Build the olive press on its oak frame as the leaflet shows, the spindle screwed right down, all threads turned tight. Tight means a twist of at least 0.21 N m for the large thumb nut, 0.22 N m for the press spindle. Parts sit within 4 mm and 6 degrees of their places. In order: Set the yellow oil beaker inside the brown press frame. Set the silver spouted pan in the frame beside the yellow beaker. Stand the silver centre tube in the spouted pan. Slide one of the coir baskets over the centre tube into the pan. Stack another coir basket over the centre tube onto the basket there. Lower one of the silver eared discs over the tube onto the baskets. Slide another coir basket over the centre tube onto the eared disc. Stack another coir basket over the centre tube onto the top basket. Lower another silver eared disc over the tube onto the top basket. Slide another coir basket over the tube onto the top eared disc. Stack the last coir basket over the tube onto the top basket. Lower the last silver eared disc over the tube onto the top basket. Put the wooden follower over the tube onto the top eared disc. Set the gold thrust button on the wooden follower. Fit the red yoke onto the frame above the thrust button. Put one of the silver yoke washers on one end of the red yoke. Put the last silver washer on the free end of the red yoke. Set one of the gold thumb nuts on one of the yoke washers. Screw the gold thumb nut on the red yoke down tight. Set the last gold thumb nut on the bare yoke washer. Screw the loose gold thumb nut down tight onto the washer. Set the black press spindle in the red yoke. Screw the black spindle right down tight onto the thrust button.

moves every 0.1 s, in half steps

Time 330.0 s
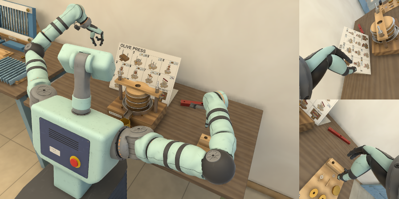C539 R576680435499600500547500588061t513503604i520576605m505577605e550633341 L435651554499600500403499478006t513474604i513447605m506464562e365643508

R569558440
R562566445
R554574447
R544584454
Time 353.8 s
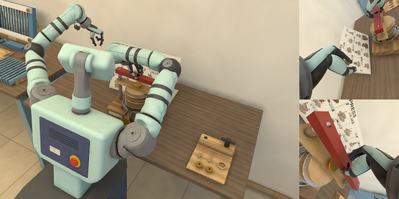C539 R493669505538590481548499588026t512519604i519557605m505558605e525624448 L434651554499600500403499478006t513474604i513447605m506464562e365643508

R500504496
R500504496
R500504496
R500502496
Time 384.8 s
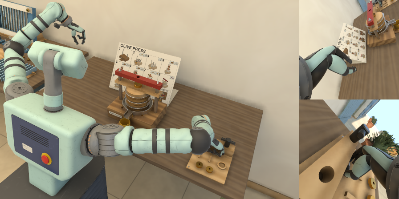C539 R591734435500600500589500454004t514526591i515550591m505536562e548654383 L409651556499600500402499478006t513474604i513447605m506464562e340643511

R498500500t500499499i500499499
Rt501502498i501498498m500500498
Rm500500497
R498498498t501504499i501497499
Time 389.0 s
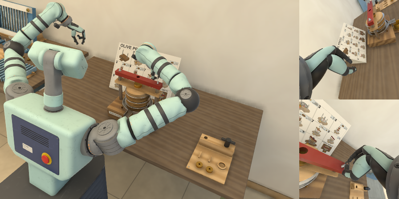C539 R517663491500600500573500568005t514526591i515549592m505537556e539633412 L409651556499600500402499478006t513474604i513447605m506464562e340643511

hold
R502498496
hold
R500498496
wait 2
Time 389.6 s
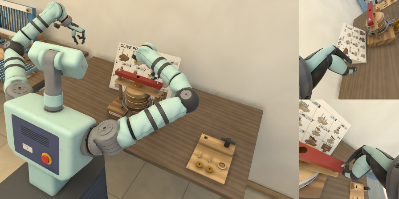C539 R517663491500600500573500568005t514526591i515549592m505537556e539633412 L409651556499600500402499478006t513474604i513447605m506464562e340643511

R504502498
R506510498498500500500
R504510498
R502508498
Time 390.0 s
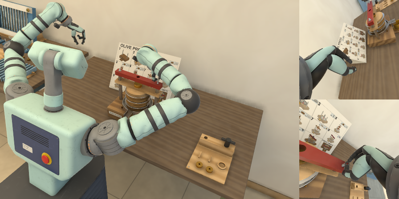C539 R518666491499600499573501568005t514526591i515549592m505537556e540634412 L409651556499600500402499478006t513474604i513447605m506464562e340643511

R500504498
R500502498
hold
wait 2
R498498498
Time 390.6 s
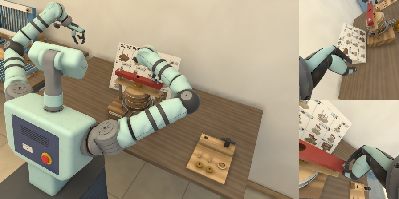C539 R518667491499600499573501568005t514526591i515549592m505537556e540634412 L409651556499600500402499478006t513474604i513447605m506464562e340643511

R498500498500500502500
hold
R500498498
hold
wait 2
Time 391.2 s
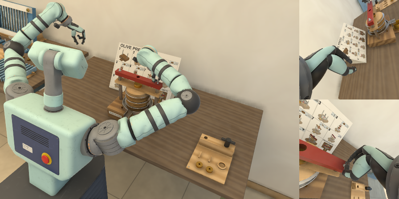C539 R518667491499600499573502568005t514526591i515549592m505537556e540635412 L409651556499600500402499478006t513474604i513447605m506464562e340643511

R500496498502500498500
hold
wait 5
R502498498
R502500498
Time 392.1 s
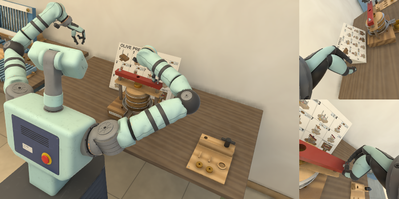C539 R518667492500600500573500568005t514526591i515549592m505537556e540635412 L409651556499600500402499478006t513474604i513447605m506464562e340643511

hold
R500500496
R500502496
R500502498
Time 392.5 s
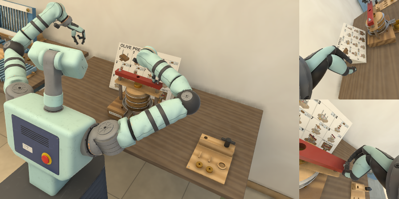C539 R518668492500600500573500568005t514526591i515549592m505537556e540635412 L409651556499600500402499478006t513474604i513447605m506464562e340643511

R500500498
R500500498
hold
hold
R498498496
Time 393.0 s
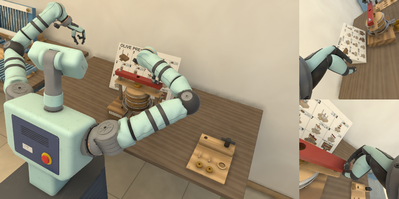C539 R518668492500600500573500568005t514526591i515549592m505537556e540635412 L409651556499600500402499478006t513474604i513447605m506464562e340643511

hold
hold
hold
R500500498
R500504498
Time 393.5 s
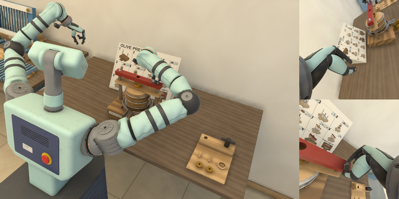C539 R518669492500600500573500568005t514526591i515549592m505537556e540635412 L409651556499600500402499478006t513474604i513447605m506464562e340643511

R500506498
R500506498
hold
R500498496
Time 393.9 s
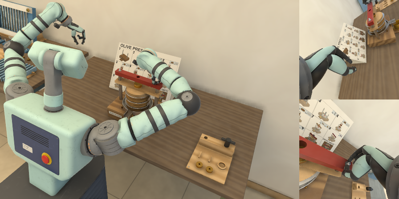C539 R518670492500600500573500568005t514526591i515549592m505537556e540636412 L409651556499600500402499478006t513474604i513447605m506464562e340643511

hold
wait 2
R500498498t500501500i500499500
Rt500499500i500501500
Rt500498500i500502500
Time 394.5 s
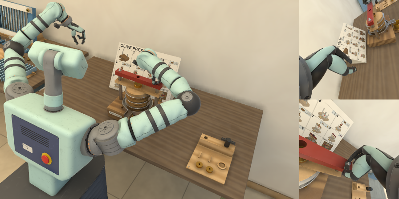C539 R518670492500600500573500568005t514526591i515549592m505537556e541636412 L409651556499600500402499478006t513474604i513447605m506464562e340643511

Rt500497500i500503500
Rt500496500i499506500m500500503
Rt500498500m500499504
Rm500499504
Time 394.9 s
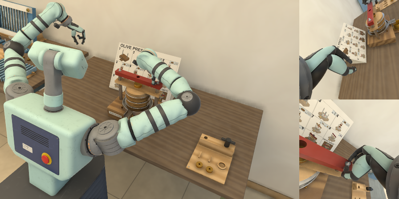C539 R518670492500600500573500568011t514522591i514555592m505537559e540636412 L409651556499600500402499478006t513474604i513447605m506464562e340643511

R500492498m500500503
R500472498
R503450492500498500500
R518444470500488500500m500500501
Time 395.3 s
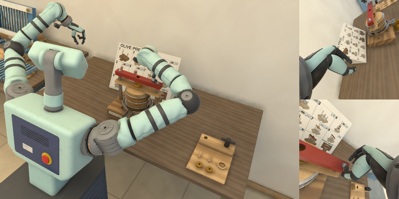C539 R519665491500600500573500568011t514523591i514556592m505537562e540634411 L409651556499600500402499478006t513474604i513447605m506464562e340643511

R532448447500478500500
R548470426500474500500
R554494419500474500500
R541520438500478500500
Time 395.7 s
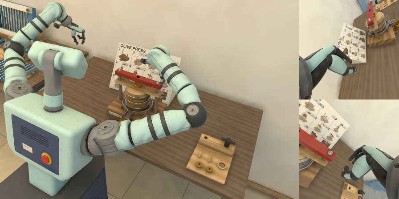C539 R527659477500600500559500581011t514523591i514556592m505537562e544636392 L409651556500600500402499478006t513474604i513447605m506464562e339643510

R523538464500484500500
R509530485
R502514496
hold
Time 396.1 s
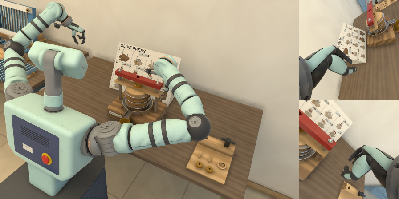C539 R531665473500600500553500585011t514523591i514556592m505537562e544639384 L409651556499600500402499478006t513474604i513447605m506464562e340643511

hold
R500498498
hold
hold
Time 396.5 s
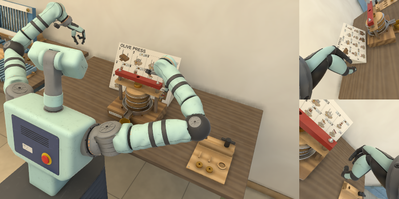C539 R531666473500600500553500585011t514523591i514556592m505537562e544639384 L409651556499600500402499478006t513474604i513447605m506464562e340643511

hold
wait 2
Rt500498503i500504504m500500503
Rt500489511i500514512m499504519
Rt501477514i503525513m499524537
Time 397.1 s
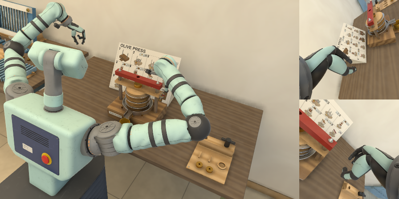C539 R531666473500600500553500585023t514516598i514566601m505537574e544639384 L409651556499600500402499478006t513474604i513447605m506464562e340643511

Rt501473509i505527507m500544537
Rt499479502i505516501m501544522
Rt498489499i504508499m501533507
Rt498494499
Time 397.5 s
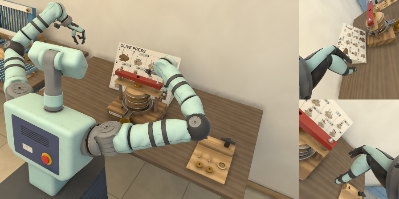C539 R531666473500600500553500585081t514492604i520588605m505585606e545639384 L409651556499600500402499478006t513474604i513447605m506464562e340643511

hold
hold
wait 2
R500482480t500502501i500495501m500498500
R501470458500498500500t500508501i500489501m500492499
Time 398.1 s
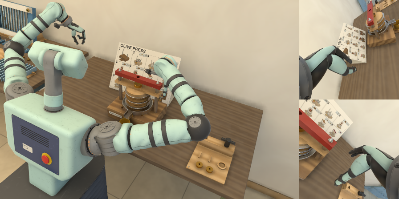C539 R531665471500600500553500585081t513490603i520588605m505589606e544638383 L409651556499600500402499478006t513474604i513447605m506464562e340643511

R502486430500492500500t500511501i500486501m500489500
R507512409500484500500t500511501i500488500m500489500
R512528403500480500500t500509500i500490500m500488500
R514538405498480500500t500506499i500496500m500490500
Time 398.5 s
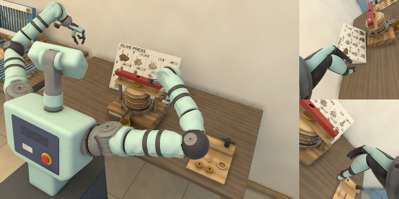C539 R532666454500600501545499590058t513503606i520572605m505575605e538637361 L409651556500600500402499478006t513474604i513447605m506464562e340643510

R521544410498478500500t500504498i500497500m500495500
R527546415498478500500t500497500e440506409
R538548421500478500500t500503500i500496499m500496499
R546550428500476500500t500502500i500499500m500499500
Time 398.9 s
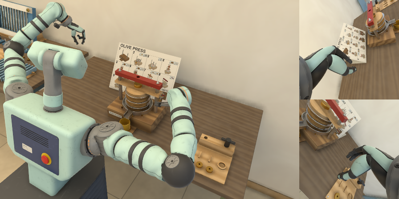C539 R538677435500600501529499596052t513504605i520568605m505569605e524638339 L409651556500600500402499478006t513474604i513447605m506464562e340643511

R557552437498474500500
R566554448498474500500t500504499
R571558456498474498500t500503500i500499500m500498500e510526499
R569562462498474498500t500501500i500501500m501500500
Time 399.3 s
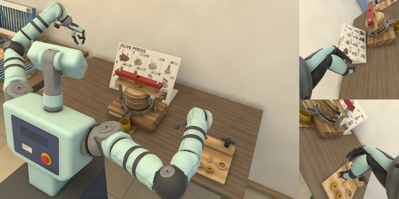C539 R552690423499600500510500599047t513509604i520568605m505568605e520643334 L409651556499600500402499478006t513474604i513447605m506464562e340643511

R564566469498474498500t500501500i500501500
R558572473500474498500i500501500m500501500
R550580478500474496500
R539582483500476496500
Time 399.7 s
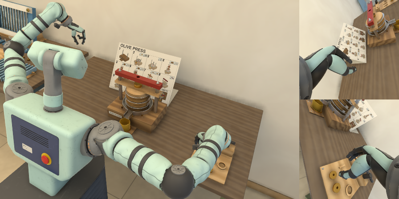C539 R565707418499600500491500600046t513510604i520569605m505569605e526646339 L409651556499600500402499478006t513474604i513447605m506464562e340643511

R523574490500480498500
R510560495500484498500
R502536498
R498514498500496498500e507506507
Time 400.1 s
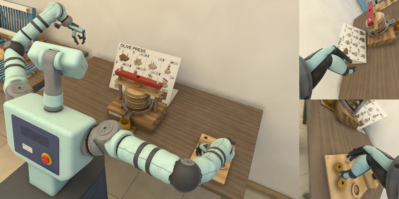C539 R569720416500600500479500598046t513510604i520569605m505569605e531647344 L409651556499600500402499478006t513474604i513447605m506464562e340643511

R498502498
hold
hold
hold
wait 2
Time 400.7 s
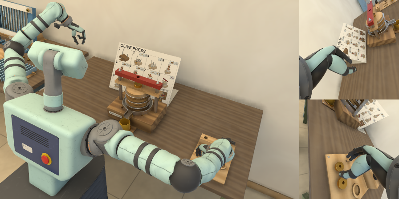C539 R569721416500600500478500598046t513510604i520569605m505569605e532648344 L409651556499600500402499478006t513474604i513447605m506464562e340643511

R496496500
hold
hold
hold
R496516500
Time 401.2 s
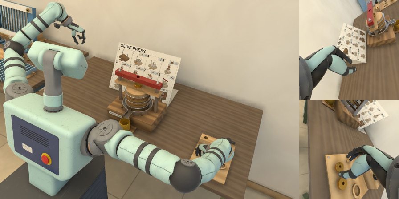C539 R569721417500600500478500598046t513510604i520569605m505569605e532648344 L409651556499600500402499478006t513474604i513447605m506464562e340643511

R496534500498500502500t500503500i500497500m500497500
R498536500t500505500i500495500m500495500
R498530498i500495500m500495500
R498516498t500501500i500499500m500499500
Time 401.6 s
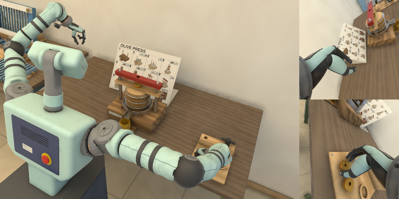C539 R568729417499600499478500598038t513514604i520565605m505564605e534648348 L409651556499600500402499478006t513474604i513447605m506464562e340643511

Rt500506499i500497499m500497499
Rt500501500i500498500m500498500
Rt500503500i500498500m500498500
Rt500508499i499495500m500495499
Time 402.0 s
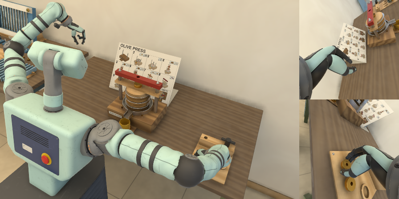C539 R568730417499600499478500598033t513517604i520562605m505562605e535648349 L409651556499600500402499478006t513474604i513447605m506464562e340643511

Rt501516497i499491499m500492498
Rt501519495i499490498m500491497
Rt501517495i499490497m500490497
Rt501517495i499490497
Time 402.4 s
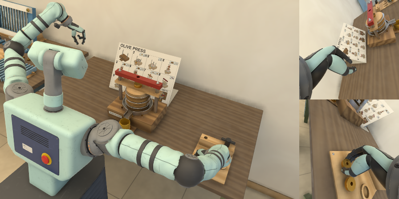C539 R568730417499600499478500598024t513522604i520559605m505558604e535648349 L409651556499600500402499478006t513474604i513447605m506464562e340643511

hold
hold
Rt501512497i499494499m500495499
hold
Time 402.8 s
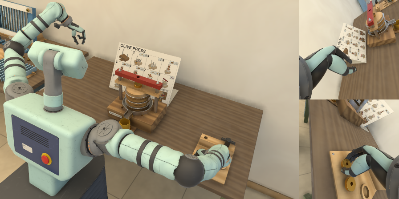C539 R568730417499600499478500598024t513521604i520559605m505558605e535648349 L409651556499600500402499478006t513474604i513447605m506464562e340643511

hold
R498486498
R496472500
R489454509
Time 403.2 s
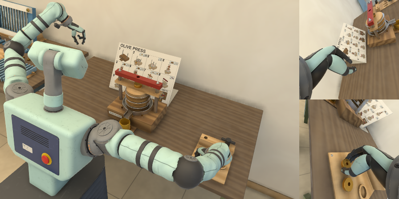C539 R568726417499600499478500598025t513521604i520559605m505558605e534648347 L409651556499600500402499478006t513474604i513447605m506464562e340643511

R480438522
R463430541t501514496i499492498m500493497
R449426558t501516495i499491498m500492497
R441428567t501518495i499490498m500491497
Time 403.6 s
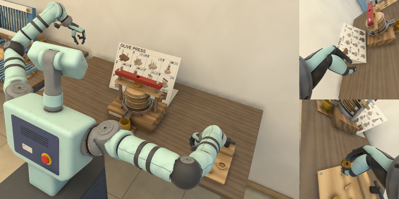C539 R560711428500600499478501598024t513522604i520559605m505558604e532646345 L409651556499600500402499478006t513474604i513447605m506464562e340643511

R437434567
R435438568
R433440568
R429442566
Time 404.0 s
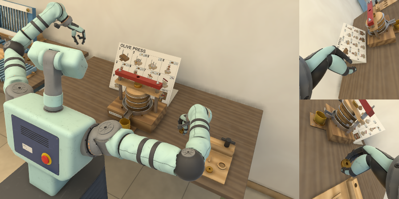C539 R546698443500600499478501598024t513522604i520558605m505558605e534643350 L409651556499600500402499478006t513474604i513447605m506464562e340643511

R427444566
R425446562
R421448559502502500500
R418448557
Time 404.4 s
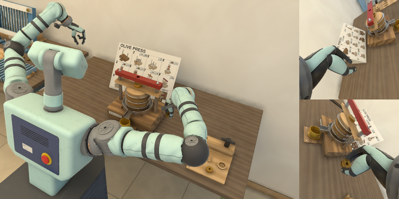C539 R529687457501600499479501598024t513522604i520558605m505558605e539640360 L409651556499600500402499478006t513474604i513447605m506464562e340643511

R416450553
R412452551e514476573
R412452553e509466580
R414454555e501460586
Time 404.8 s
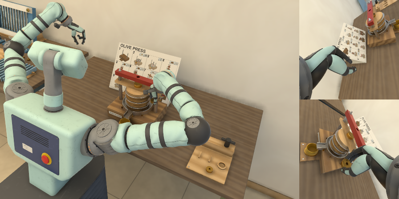C539 R511677469501600499479501598024t513522604i520558605m505558605e542635376 L409651556499600500402499478006t513474604i513447605m506464562e340643510

R414456557
R419456561
R423456565
R425458568
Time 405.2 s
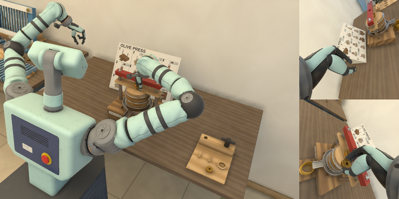C539 R493668484500600499479501598024t513522604i520558605m505558605e539626396 L409651556499600500402499478006t513474604i513447605m506464562e340643510

R430458572
R432460576502498502500e452468594
R434462578
R436464581
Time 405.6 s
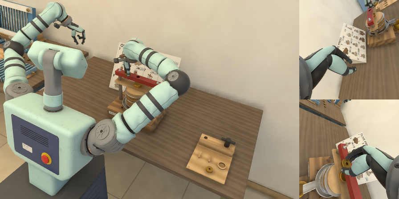C539 R478660501500600499478501598024t513522604i520558605m505558605e529618417 L409651556499600500402499478006t513474604i513447605m506464562e340643510

R438470581502500500500
R448484573
R463496557
R483502532
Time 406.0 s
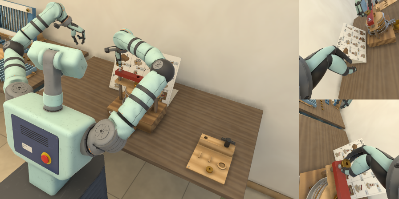C539 R467658516500600499478501598024t513522604i520558605m505558605e517617433 L409651557499600500402499478006t513474604i513447605m506464562e339643510

R497504508
R504502498
R504500496
hold
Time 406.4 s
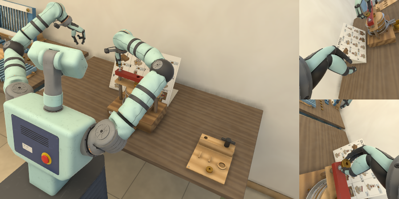C539 R467659517500600500478500598024t513522604i520558605m505558605e516618434 L409651556499600500402499478006t513474604i513447605m506464562e339643510

hold
hold
hold
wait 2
R504496496
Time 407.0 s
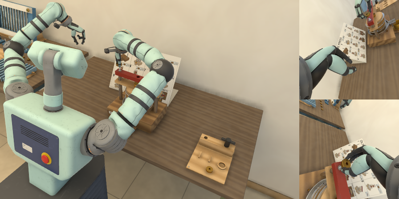C539 R467659517500600500478500598024t513522604i520558605m505558605e516618434 L409651556499600500402499478006t513474604i513447605m506464562e339643510

R504498496
hold
R502496496
hold
hold
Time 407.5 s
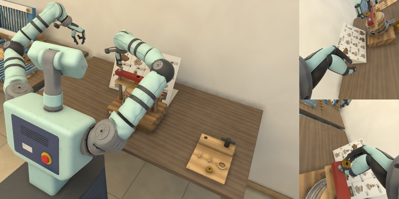C539 R468659517500600500478500598024t513522604i520558605m505558605e517618434 L409651556500600500402499478006t513474604i513447605m506464562e339643510

R502502496t502518494
R503508494
R503508494
R502506496
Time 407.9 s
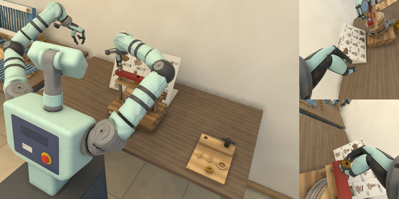C539 R468661516500600500478500598024t514522604i520559605m505558605e517618434 L409651556499600500402499478006t513474604i513447605m506464562e339643510

R502504498
R502502498
hold
R500498496
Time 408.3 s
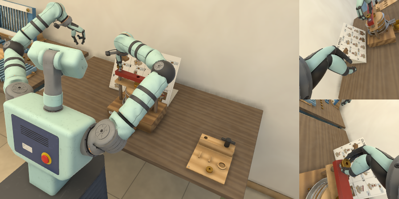C539 R468662517500600500478500598024t514522604i520559605m505558605e518619434 L409651556500600500402499478006t513474604i513447605m506464562e339643510

hold
hold
R500502498500500502500
R500506498
R502508498
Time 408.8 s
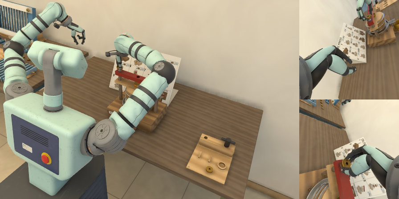C539 R468663517499600500478500598024t514522604i520559605m505558605e518619434 L409651556499600500402499478006t513474604i513447605m506464562e339643510

R502508496
R500504496
R500500496
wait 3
R500500496t501509498i499495499m500496499
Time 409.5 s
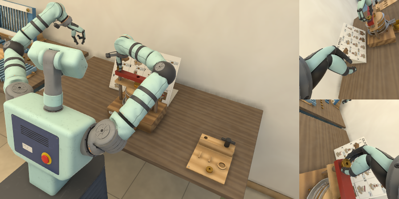C539 R468665517499600500478500598024t514522604i520559605m505558605e518620434 L409651556499600500402499478006t513474604i513447605m506464562e339643510

Rt501500500i500499500m500499500e496498502
Rt500499500i500501500m500501500
Rt500499500i500502500m500502500
Rt500498500i500502500m500502500
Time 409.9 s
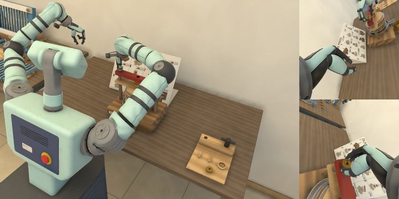C539 R468665517499600500478500598028t514520604i520561606m505560605e518619434 L409651556500600500402499478006t513474604i513447605m506464562e339643510

Rt500498500i500503500m500502500
Rt499494500i500504500m500505500
Rt499495500i500503500
Rm500502500
